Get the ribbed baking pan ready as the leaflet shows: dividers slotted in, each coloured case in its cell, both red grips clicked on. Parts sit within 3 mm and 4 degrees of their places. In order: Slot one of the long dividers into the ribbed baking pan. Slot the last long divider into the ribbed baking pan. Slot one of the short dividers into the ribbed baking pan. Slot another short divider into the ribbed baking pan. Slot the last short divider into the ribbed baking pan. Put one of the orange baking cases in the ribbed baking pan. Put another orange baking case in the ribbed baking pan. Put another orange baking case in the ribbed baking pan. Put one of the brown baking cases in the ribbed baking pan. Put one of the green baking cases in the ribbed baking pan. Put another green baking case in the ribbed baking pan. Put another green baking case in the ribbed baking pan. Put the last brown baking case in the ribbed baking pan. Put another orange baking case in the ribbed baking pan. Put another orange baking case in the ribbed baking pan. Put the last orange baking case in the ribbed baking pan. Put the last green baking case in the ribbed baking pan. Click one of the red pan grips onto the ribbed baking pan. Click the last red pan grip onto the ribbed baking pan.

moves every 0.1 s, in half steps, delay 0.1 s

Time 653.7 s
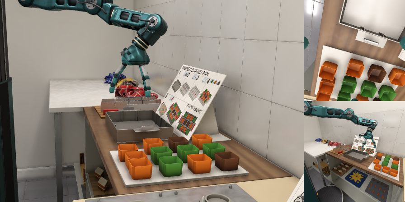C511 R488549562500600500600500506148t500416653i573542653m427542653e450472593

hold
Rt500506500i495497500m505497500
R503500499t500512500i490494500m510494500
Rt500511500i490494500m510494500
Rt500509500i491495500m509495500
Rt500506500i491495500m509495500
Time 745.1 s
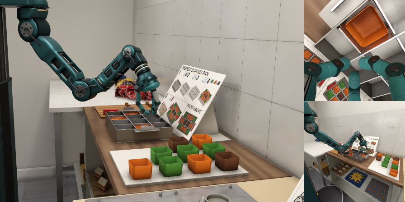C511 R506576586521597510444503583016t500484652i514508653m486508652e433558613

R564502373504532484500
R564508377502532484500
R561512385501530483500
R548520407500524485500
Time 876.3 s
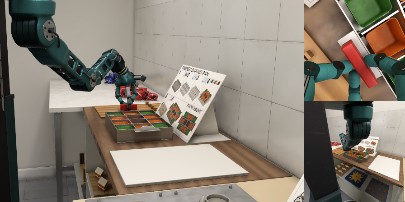C511 R475582656512599494428505431030t500477651i524514653m483510650e435544587

Rt500493502i503502500m490506503
Ri501501500m498501501
R501500498t500502500i499500500
R501476498
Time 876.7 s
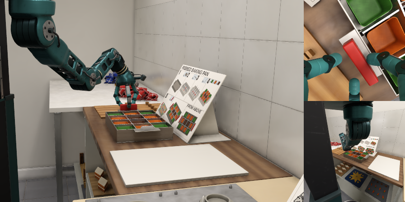C511 R475583656512599493428504431044t500470653i526515653m474515653e435544587

R503452493500502500500
R516450461503512499500
R534464425507524499500
R547470398510534498500
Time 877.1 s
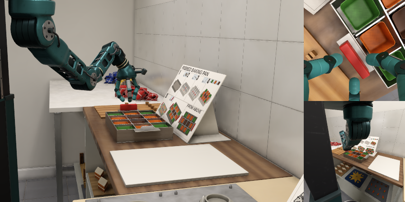C511 R478574649512599495422506437043t500470653i525515653m474515653e437547585

R551466389510538496500
R552464387509538495500
R549460388507538494500
R550458391508536492500
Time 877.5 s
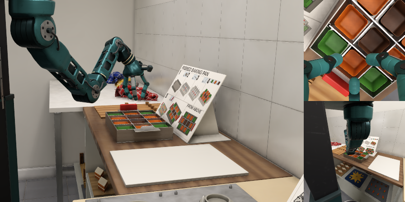C511 R488566627515599499409513460043t500470653i525515653m474515653e441555576

R550458391508536492500
R551458389506538492500
R551460389506538492500
R549466393506536492500
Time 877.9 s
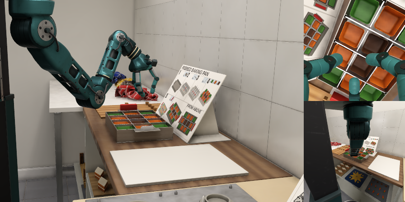C511 R498557604521598501403521486042t500470653i525515653m474515653e447558569

R544472399503534493500
R536482420500528494500
R526488444500520496500
R514494471501510498500
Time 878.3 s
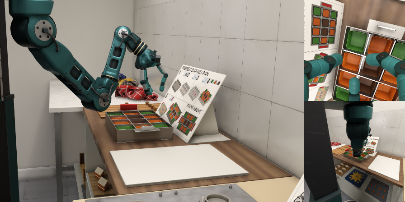C511 R506553587525597499403525506042t500470653i525515653m474515653e452559564

R504498491
hold
R499500502498500499500
hold
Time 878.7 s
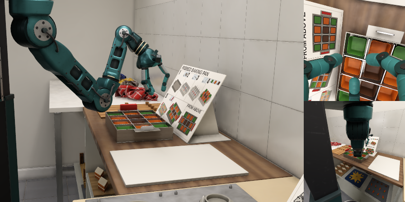C511 R506553586525597498404525507042t500470653i525515653m474515653e453559564

hold
hold
B499500495
B498500488
B497500477
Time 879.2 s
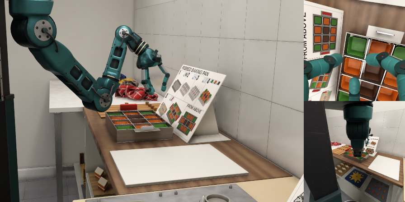C511 R507553585525597498404526508042t500470653i525515653m474515653e453559563

R499500497 B495500468
B493500459
B492500451
B491500443
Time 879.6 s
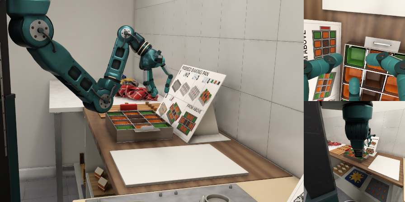C511 R510553574525597495405526517042t500470653i525515653m474515653e455559557

R501500498 B490501436
B489501430
B488501425
B488501421
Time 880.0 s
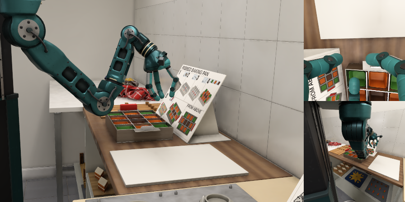C511 R514553552524597491410526535042t500470653i525515653m474515653e456559545

B487501418
B487501416
B486501414
B486501413
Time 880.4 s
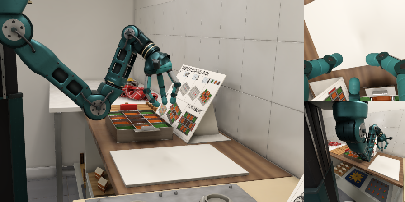C511 R512553524521597486420525555042t500470653i525515653m474515653e455559531

B486501414
B487501415
B487501419
R501500498 B488501423
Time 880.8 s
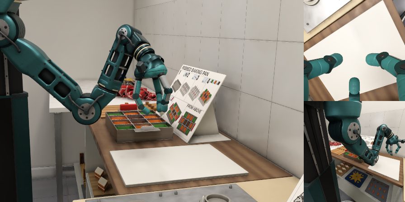C511 R505553500517597481434526571042t500470653i525515653m474515653e451559520

B489501429
B490501435
B490501441
R501500503 B491501448
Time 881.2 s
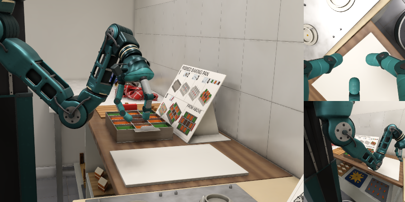C511 R492553476513597478452525584042t500470653i525515653m474515653e443559507

B493501456
B495501466
B496501475
B497500483
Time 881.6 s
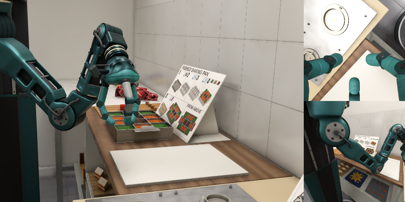C511 R483553465510597476462526589042t500470653i525515653m474515653e439559503

R501500503
B496500498
B488500500
B477500500
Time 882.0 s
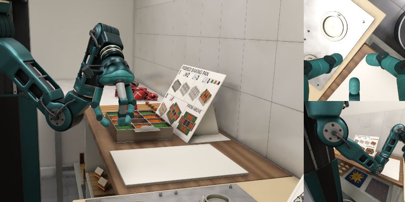C511 R482553464509597476464525590042t500470653i525515653m474515653e438559503

B466500501
B457500501
B448500501
B442500501
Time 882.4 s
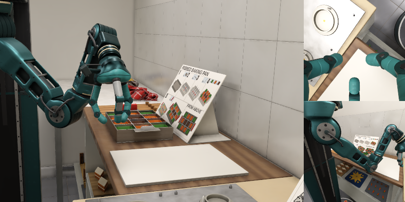C511 R477553478509597476465525590042t500470653i525515653m474515653e433559520

B436500500
B432500500
R499498502 B429500499
B428500499
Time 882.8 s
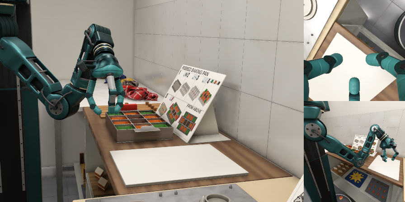C511 R470553504509597476465525590042t500470653i525515653m474515653e425559546

B428500499
B430500499
B434500499
B438500499
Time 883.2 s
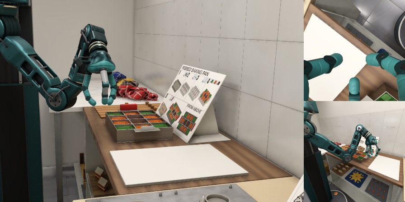C511 R461553532509597476465526590042t500470653i525515653m474515653e417559574

B445500499
B452500499
B461500499
B470500499
